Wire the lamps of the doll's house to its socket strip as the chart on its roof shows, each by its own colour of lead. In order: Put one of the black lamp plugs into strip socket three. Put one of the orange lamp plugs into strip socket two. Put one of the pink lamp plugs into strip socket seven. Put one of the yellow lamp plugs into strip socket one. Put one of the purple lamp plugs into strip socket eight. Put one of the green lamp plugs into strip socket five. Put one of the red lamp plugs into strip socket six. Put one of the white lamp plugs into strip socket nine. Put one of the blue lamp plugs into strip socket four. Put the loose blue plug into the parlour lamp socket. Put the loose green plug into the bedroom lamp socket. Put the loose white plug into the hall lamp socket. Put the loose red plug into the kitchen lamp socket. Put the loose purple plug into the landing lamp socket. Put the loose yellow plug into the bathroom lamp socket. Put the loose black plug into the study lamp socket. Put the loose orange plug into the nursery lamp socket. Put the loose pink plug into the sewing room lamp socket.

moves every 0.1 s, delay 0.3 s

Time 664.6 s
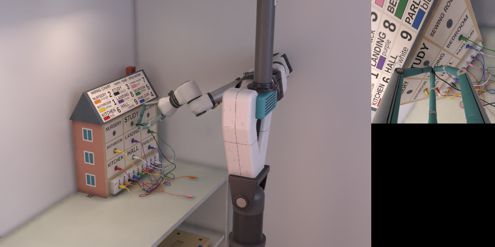C519 R456684783429560537553580472007t500489697i508503699m490504698e595619765

R493497502
R494497502t500507498i483492492m516492493
R495498502t500508497i481490491m519491492
R498499500t500509497i479489490m521490491
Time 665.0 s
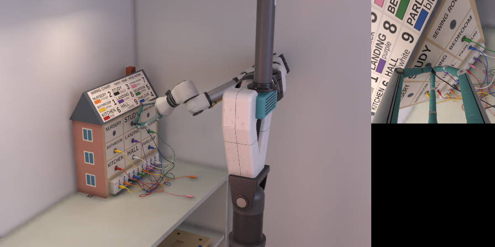C519 R453684784429560537553580472007t500489697i508503699m490504698e592619766

R500499499
R500500498
hold
Ri478490490
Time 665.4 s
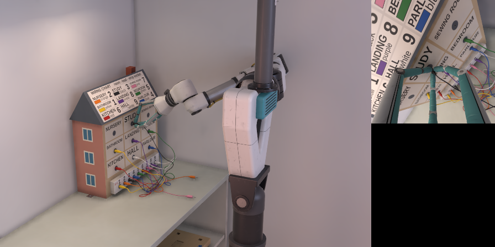C519 R452684785429560537553580472006t500491697i507503699m490505698e591619766

hold
hold
R501499498t500504499i489495496m511495496
R502500497501500502500t500499500i500499500m501500500
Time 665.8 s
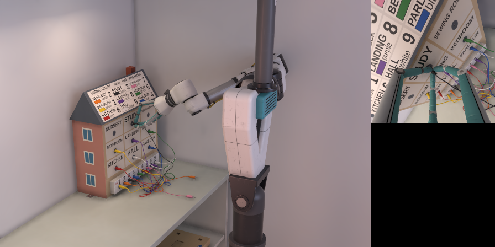C519 R452684785429560537553580472006t500490697i507503699m490505698e591619766

R504501495503501504500i501500500m499500500
R506501494503501506500t500499500i501501500m499501500
R506500494
R504499496
R502499497501500501500
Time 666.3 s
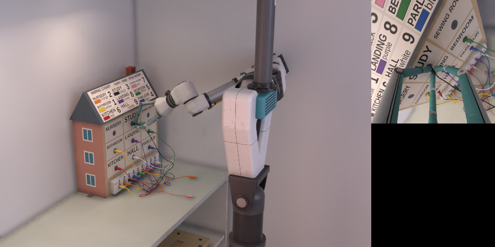C519 R453684785428558538552581473010t500488697i509503699m489505699e592619766

Rt500499501i503502500m499501500
Rt500498501i504503500m498501500
hold
Rt500499501
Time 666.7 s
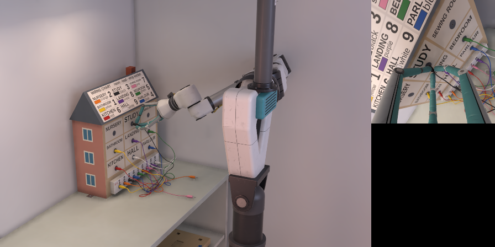C519 R454685784426555540548584474011t500488697i509504699m489506699e594620765

Rt500498501i499500500m500501501
Rt500502501i496498500m503499501
R501499498
Rt500504500i496498500m504498500
Rt500499500i496498500m505497500
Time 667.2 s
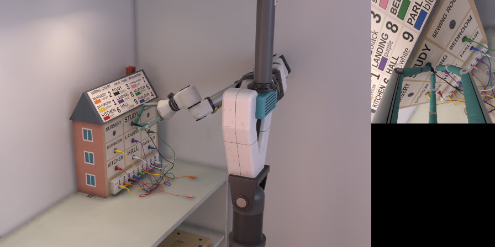C519 R454685784426554540548584475017t500485699i513507699m487507699e594620765

R500499499t500499500i496498500m505497500
R499498499i496498500m505497500
R498497500t500505499i495497498m506497498
R496496501t500511496i487493494m513493493
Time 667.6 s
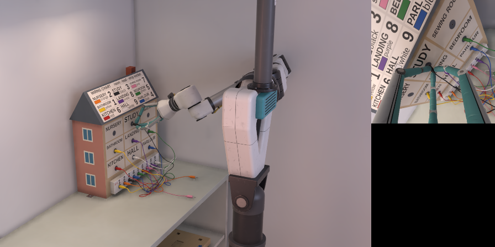C519 R454685783426554540548584475008t500487700i508504699m492505700e594620765

R496497501t500516494i480489490m520488489
Ri480488489m521487489
Rt500514495i480488490m520487490
hold
